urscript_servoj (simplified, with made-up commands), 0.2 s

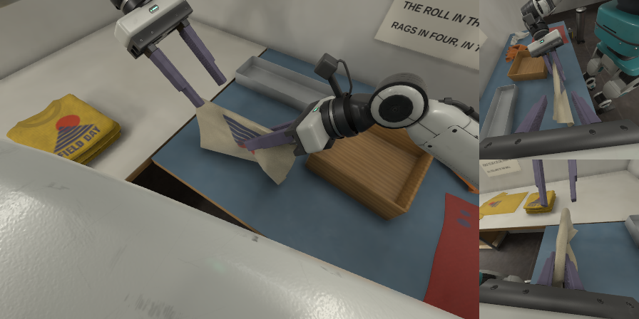R joints 62 27 -70 105 85 -58 -2, 408 101 132, -3 73 -68, 94 -21 -27, 20. L joints 94 67 -90 97 132 -78 -78, 433 214 218, -9 -68 -73, -97 22 -7, 62. Torso joints 375. Base. Head 22 58. Camera 134 26 509, 49 20 -85, 37 -93 0
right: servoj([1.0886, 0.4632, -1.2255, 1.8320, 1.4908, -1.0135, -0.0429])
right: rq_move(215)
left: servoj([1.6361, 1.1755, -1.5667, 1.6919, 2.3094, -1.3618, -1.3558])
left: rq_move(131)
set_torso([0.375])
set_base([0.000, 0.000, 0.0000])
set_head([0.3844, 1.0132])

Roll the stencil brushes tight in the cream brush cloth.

right: servoj([1.0885, 0.4642, -1.2269, 1.8338, 1.4887, -1.0116, -0.0410])
right: rq_move(227)
left: servoj([1.5101, 1.1708, -1.4058, 1.6946, 2.2549, -1.3995, -1.3175])
set_base([0.000, 0.000, 0.0005])
